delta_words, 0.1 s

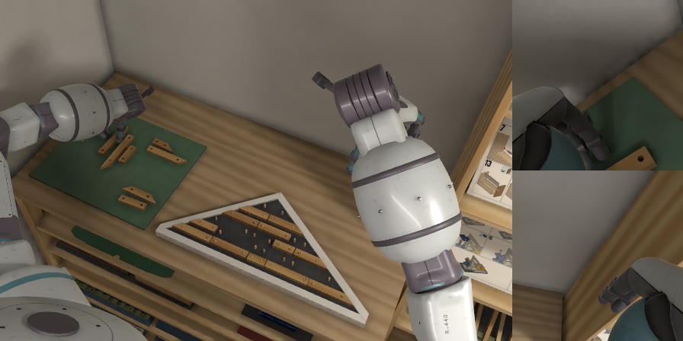R 266 823 728, 0 100 0, 78 0 62, 119, tips 21 -14 152, 30 130 154, 6 130 155. L -414 1355 1235, -1 100 0, 88 1 -48, 30, tips 21 -33 154, 33 -83 155, 9 -83 155. Base. Camera 1391, 3 78 63, 100 -3 0

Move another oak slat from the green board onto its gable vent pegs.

R right 0 L left 2 down 2 away 1 tipaway 0 close 1t500500500i500500500m500500500 B500500500
